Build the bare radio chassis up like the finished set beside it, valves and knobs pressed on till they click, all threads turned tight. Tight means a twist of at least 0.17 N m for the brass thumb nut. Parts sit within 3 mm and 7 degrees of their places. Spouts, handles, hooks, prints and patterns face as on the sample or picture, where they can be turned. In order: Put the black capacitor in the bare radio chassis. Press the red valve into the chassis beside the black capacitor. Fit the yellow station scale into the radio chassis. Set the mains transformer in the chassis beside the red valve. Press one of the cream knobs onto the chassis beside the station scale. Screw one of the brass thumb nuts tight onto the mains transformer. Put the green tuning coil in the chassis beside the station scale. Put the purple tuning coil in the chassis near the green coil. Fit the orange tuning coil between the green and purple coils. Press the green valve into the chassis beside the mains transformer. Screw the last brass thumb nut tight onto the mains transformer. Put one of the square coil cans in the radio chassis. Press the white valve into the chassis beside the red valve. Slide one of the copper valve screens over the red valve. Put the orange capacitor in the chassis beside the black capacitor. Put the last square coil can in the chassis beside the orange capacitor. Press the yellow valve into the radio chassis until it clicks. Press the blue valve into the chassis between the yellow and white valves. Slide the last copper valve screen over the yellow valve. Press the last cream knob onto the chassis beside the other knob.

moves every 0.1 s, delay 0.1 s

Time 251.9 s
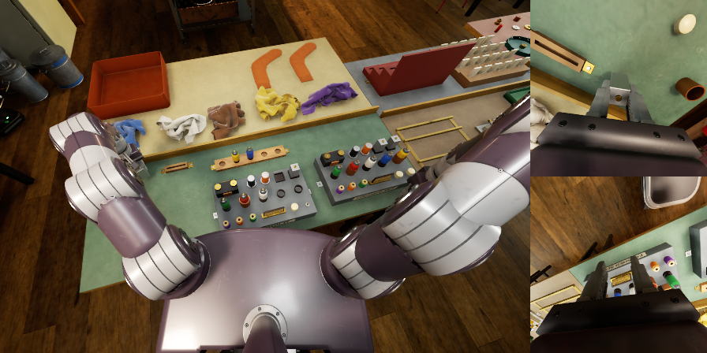C562 R611663314500600500400500499041e580549289 L378697360499600500419499442030e409590321 E500562

L552488497499504499500
L552489497500504499500
L553489497500504499500
L552488497500504499500
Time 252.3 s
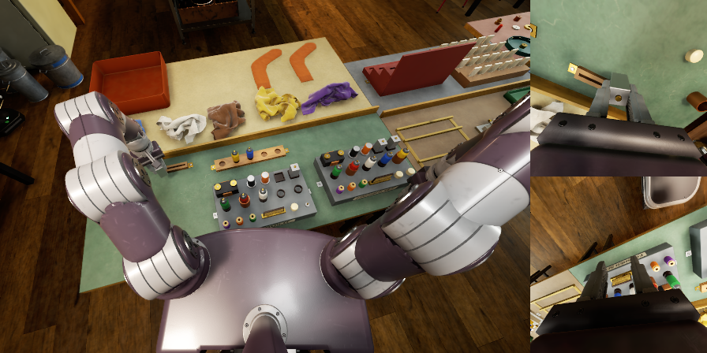C562 R611663314500600500400500499041e580549289 L401693359499600500416499446030e422579322 E500562

L552488497500504499500
L552489497500504499500
L553489497499504499500
L553489497499504499500
